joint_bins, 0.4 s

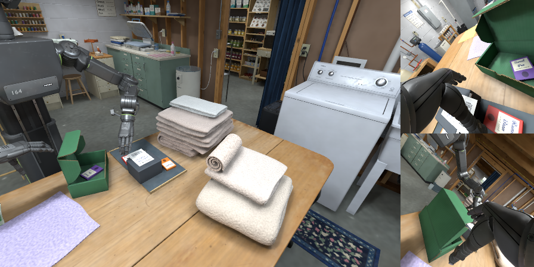R joints 64 73 -85 110 143 -49 -88, 402 -185 221, 0 42 -91, 0 91 42, 81, tips 12 -10 103, 18 88 104, 3 89 105, -10 90 102, -24 88 86. L joints 39 45 -55 105 65 -55 -11, 480 116 129, -3 -3 -100, -54 84 -1, 81, tips 13 17 99, 17 -93 103, 3 -96 101, -11 -97 98, -23 -95 81. Torso joints 780. Base. Camera 1129 -383 654, -40 76 -51, 88 48 3

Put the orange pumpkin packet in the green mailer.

128 128 128 128 128 128 128 255 128 128 128 128 128 128 128 128 128 128 128 128 128 128 128 130 127 139 115 95 123 179 255 128 128 128 128 128 128 128 128 128 128 128 128 128 128 128 128 128 128 128
